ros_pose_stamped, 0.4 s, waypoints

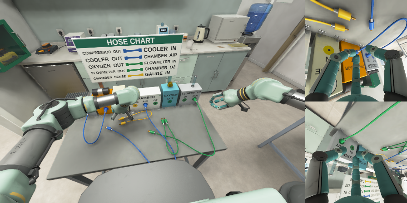R 497 -435 1026, 51 29 -81, -34 93 12, 18, tips 0 -34 146, 8 4 147, -7 4 147. L 570 151 959, 31 52 -80, -92 36 -12, 18, tips 0 34 147, 7 -4 147, -7 -4 147. Base. Camera 107 -15 1484, 70 -11 -71, -15 -99 0
right_pose: {position: {x: 0.4969, y: -0.4347, z: 1.0264}, orientation: {x: -0.147, y: 0.939, z: 0.111, w: 0.291}}
right_gripper: {position: 0.0180}
right_thumb: {thumb_x: 0.0000, thumb_y: -0.0340, thumb_z: 0.1464}
right_index: {index_x: 0.0075, index_y: 0.0042, index_z: 0.1466}
right_middle: {middle_x: -0.0074, middle_y: 0.0039, middle_z: 0.1465}
left_pose: {position: {x: 0.5704, y: 0.1511, z: 0.9592}, orientation: {x: -0.549, y: 0.773, z: 0.130, w: 0.290}}
left_gripper: {position: 0.0180}
left_thumb: {thumb_x: 0.0000, thumb_y: 0.0341, thumb_z: 0.1466}
left_index: {index_x: 0.0075, index_y: -0.0041, index_z: 0.1471}
left_middle: {middle_x: -0.0072, middle_y: -0.0041, middle_z: 0.1471}
base: {forward: 0.0000, left: 0.0000, turn_left: 0.000}

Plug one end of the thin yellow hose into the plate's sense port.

right_pose: {position: {x: 0.4967, y: -0.4344, z: 1.0266}, orientation: {x: -0.148, y: 0.939, z: 0.110, w: 0.291}}
right_gripper: {position: 0.0176}
right_thumb: {thumb_x: 0.0000, thumb_y: -0.0347, thumb_z: 0.1466}
right_index: {index_x: 0.0070, index_y: 0.0042, index_z: 0.1464}
right_middle: {middle_x: -0.0074, middle_y: 0.0043, middle_z: 0.1462}
left_pose: {position: {x: 0.5643, y: 0.1230, z: 0.9387}, orientation: {x: -0.730, y: 0.606, z: 0.195, w: 0.248}}
left_gripper: {position: 0.0172}
left_thumb: {thumb_x: 0.0000, thumb_y: 0.0344, thumb_z: 0.1462}
left_index: {index_x: 0.0067, index_y: -0.0040, index_z: 0.1467}
left_middle: {middle_x: -0.0066, middle_y: -0.0044, middle_z: 0.1468}
base: {forward: 0.0001, left: -0.0001, turn_left: 0.000}
